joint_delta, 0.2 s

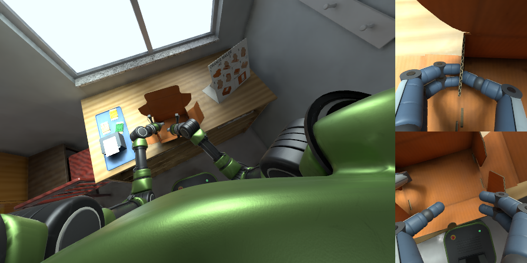R joints -30 -9 114 15 -62 115, 477 -16 885, 48 -12 -87, -15 -99 5, 53, tips 0 -35 134, 12 36 138, -12 36 138. L joints -3 -3 93 43 -59 67, 582 141 815, 61 4 -79, 2 -100 -3, 0, tips 0 7 127, 12 -8 130, -12 -7 131. Torso joints 663. Base. Camera 89 -16 1646, 39 -12 -91, -29 -96 0

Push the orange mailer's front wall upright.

R361400510228695752493t500505497i500497498m500496498 L502501492509500489500t500490494i500509495m500515489 B500500500
